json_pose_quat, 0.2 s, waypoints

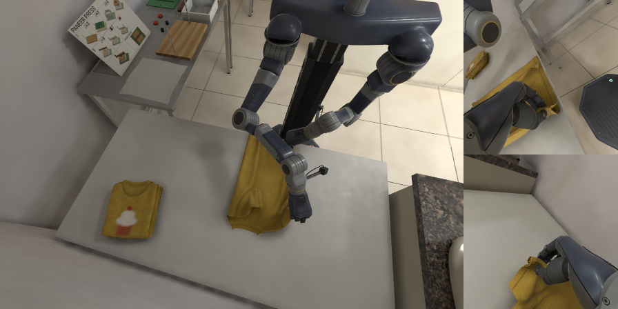R 596 12 78, 0 11 -99, 90 43 5, 1, tips 16 42 123, 21 58 125, 4 57 124, -13 54 122, -27 56 109. L 274 -52 41, 0 13 -99, -8 99 13, 0, tips 16 -43 123, 21 -57 125, 4 -56 124, -12 -52 121, -28 -54 109. Base. Camera 825 -191 943, -42 -13 -90, -25 97 -3
{"right": {"position": [0.596, 0.012, 0.078], "rotation": [0.030, -0.530, -0.846, -0.046], "gripper": 0.001, "thumb": [0.016, 0.042, 0.123], "index": [0.021, 0.058, 0.125], "middle": [0.004, 0.057, 0.124], "ring": [-0.013, 0.054, 0.122], "little": [-0.027, 0.056, 0.109]}, "left": {"position": [0.274, -0.052, 0.041], "rotation": [0.002, -0.041, 0.997, 0.066], "gripper": 0.000, "thumb": [0.016, -0.043, 0.123], "index": [0.021, -0.057, 0.125], "middle": [0.004, -0.056, 0.124], "ring": [-0.012, -0.052, 0.121], "little": [-0.028, -0.054, 0.109]}, "base": [0.000, 0.000, 0.000]}

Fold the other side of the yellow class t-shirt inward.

{"right": {"position": [0.594, -0.041, 0.120], "rotation": [0.079, -0.570, -0.811, -0.110], "gripper": 0.000, "thumb": [0.017, 0.050, 0.120], "index": [0.020, 0.052, 0.123], "middle": [0.004, 0.056, 0.124], "little": [-0.028, 0.056, 0.109]}, "left": {"position": [0.274, -0.076, 0.056], "rotation": [0.005, -0.031, 0.988, 0.149], "thumb": [0.016, -0.050, 0.120], "index": [0.021, -0.050, 0.123], "middle": [0.004, -0.054, 0.124], "ring": [-0.012, -0.052, 0.122], "little": [-0.028, -0.053, 0.109]}, "base": [0.000, 0.001, 0.000]}
